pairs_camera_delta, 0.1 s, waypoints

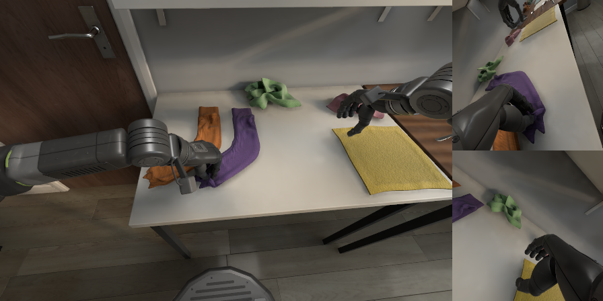R 342 -78 517, -2 55 84, -2 -84 55, 52, tips 15 13 124, 21 80 125, 4 80 125, -13 81 122, -28 83 109. L -48 69 516, -1 61 79, -81 46 -37, 0, tips 16 -39 125, 24 -51 126, 4 -50 125, -12 -47 121, -27 -49 109. Base. Head -5 42. Camera 467, 1 -61 -79

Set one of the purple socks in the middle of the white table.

R: position x=+0 y=+0 z=+0 rotation rx=+0.0 ry=+0.4 rz=+0.3 grip=+1 thumb thumb_x=+0 thumb_y=+0 thumb_z=+0 index index_x=+0 index_y=+1 index_z=-1 middle middle_x=+0 middle_y=+1 middle_z=+0 ring ring_x=+0 ring_y=+0 ring_z=+0 little little_x=+0 little_y=+0 little_z=+0 | L: position x=-1 y=+2 z=+1 rotation rx=+0.2 ry=-0.4 rz=+0.2 grip=+1 thumb thumb_x=+3 thumb_y=-32 thumb_z=-16 index index_x=-4 index_y=+17 index_z=-8 middle middle_x=+0 middle_y=+7 middle_z=-4 ring ring_x=+0 ring_y=+0 ring_z=+0 little little_x=-1 little_y=-1 little_z=+1 | base forward=-1 left=+0 turn_left=+0.0 | head pan=+0.0 tilt=-0.2
